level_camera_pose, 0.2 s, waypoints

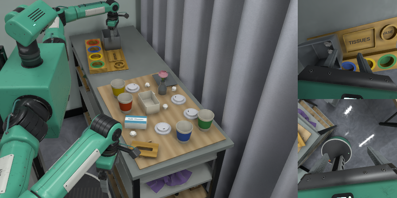R -121 820 621, -1 100 0, -19 0 -98, 110. L -228 940 1849, -1 100 2, -17 1 -99, 56. Base. Camera 1080, 0 63 78, 100 -1 0
R470705405499600500481500402110 L443735712499600502483501401056 B500500500

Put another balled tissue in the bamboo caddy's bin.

L450737700499600501483501401056
